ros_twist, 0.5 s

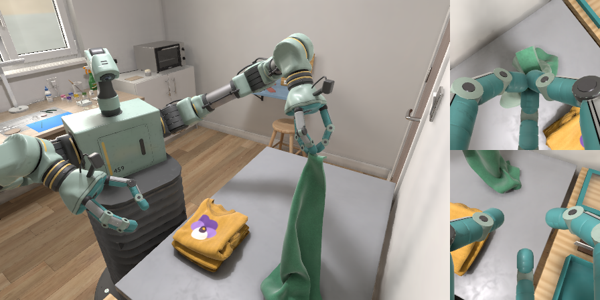R 468 -129 1091, 64 53 -56, 33 -85 -42, 45, tips 0 -31 147, 26 15 147, -26 16 147. L 631 254 1176, 56 -27 -78, 5 -93 36, 1, tips 0 9 144, 5 -2 141, -12 -1 143. Base. Camera 907 -240 1483, -67 55 -50, 65 76 -2

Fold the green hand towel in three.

right_twist: {linear: {x: 0.000, y: 0.000, z: 0.000}, angular: {x: 0.00, y: 0.00, z: 0.00}}
right_gripper: {position: 0.045}
right_thumb: {thumb_x: 0.000, thumb_y: 0.000, thumb_z: 0.000}
right_index: {index_x: 0.000, index_y: 0.000, index_z: 0.000}
right_middle: {middle_x: 0.000, middle_y: 0.000, middle_z: 0.000}
left_twist: {linear: {x: -0.003, y: -0.002, z: 0.033}, angular: {x: 0.04, y: -0.06, z: -0.19}}
left_gripper: {position: 0.013}
left_thumb: {thumb_x: 0.000, thumb_y: 0.000, thumb_z: 0.000}
left_index: {index_x: 0.000, index_y: 0.000, index_z: 0.000}
left_middle: {middle_x: 0.002, middle_y: 0.002, middle_z: -0.001}
cmd_vel: {linear: {x: 0.000, y: 0.000}, angular: {z: 0.000}}
